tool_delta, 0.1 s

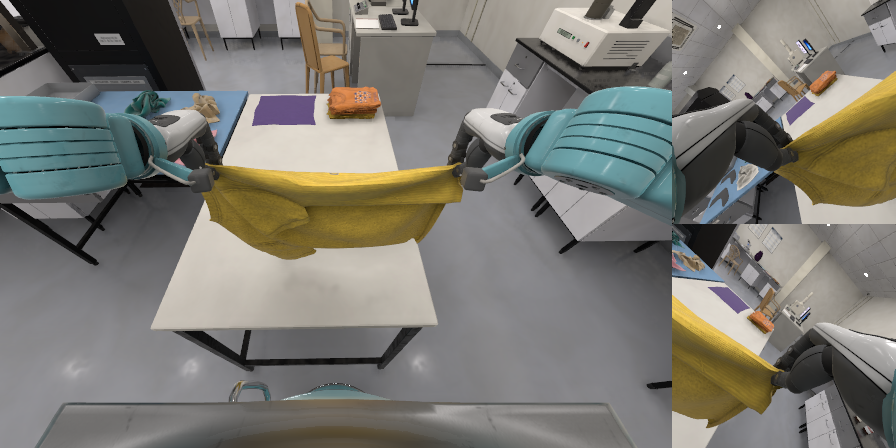R 202 267 336, 0 94 34, -2 -34 94, 0, tips 14 36 125, 21 49 125, 7 50 125. L -203 266 330, -1 94 33, 2 33 -94, 0, tips 15 -34 125, 21 -49 125, 6 -50 126. Base. Head 0 52. Camera 1445, 0 79 62, 100 0 0

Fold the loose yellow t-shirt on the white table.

R500500500500500500501t506537481i497477488m498488494 Lt505464482i497524487m499513493 B500500500 E500500
